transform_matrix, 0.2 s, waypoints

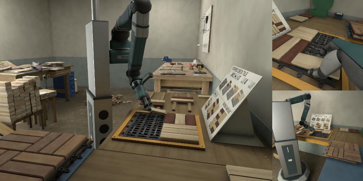R 93 -386 52, 44 -32 -84, -59 -81 0, 26, tips 15 18 124, 15 74 125, 6 44 63. Base. Camera -356 -1254 366, 38 90 -22, 92 -39 0
matrix: 0.672 -0.593 0.443 0.093 -0.497 -0.805 -0.324 -0.386 0.549 -0.003 -0.836 0.052; gripper: 0.026; thumb: 0.015 0.018 0.124; index: 0.015 0.074 0.125; middle: 0.006 0.044 0.063
base: 0.000 0.000 0.000

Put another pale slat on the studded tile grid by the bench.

matrix: 0.673 -0.593 0.442 0.093 -0.501 -0.805 -0.318 -0.386 0.545 -0.008 -0.839 0.043; gripper: 0.012; thumb: 0.016 0.032 0.122; index: 0.016 0.060 0.123
